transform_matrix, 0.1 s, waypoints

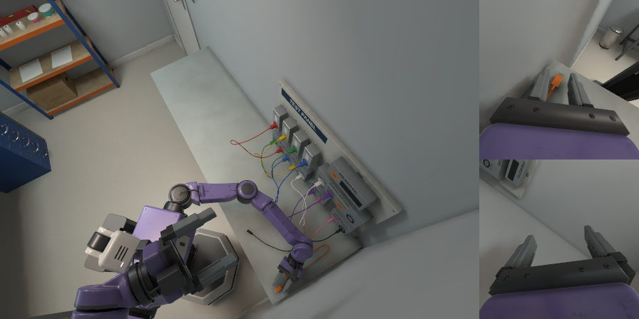R 406 61 784, 71 69 -16, -43 60 68, 94. L 551 2 36, -33 -80 -50, -93 38 0, 37. Base. Camera 510 17 1235, -21 41 -89, 97 23 -12
right matrix: -0.562 -0.431 0.706 0.406 0.408 0.598 0.690 0.061 -0.719 0.676 -0.160 0.784; gripper: 0.094
left matrix: -0.185 -0.926 -0.329 0.551 -0.464 0.378 -0.801 0.002 0.866 0.004 -0.499 0.036; gripper: 0.037
base: 0.000 0.000 0.000

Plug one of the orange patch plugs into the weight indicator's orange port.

right matrix: -0.564 -0.429 0.705 0.406 0.402 0.603 0.689 0.062 -0.721 0.672 -0.167 0.784
left matrix: -0.185 -0.928 -0.322 0.548 -0.470 0.371 -0.801 -0.005 0.863 0.003 -0.505 0.018
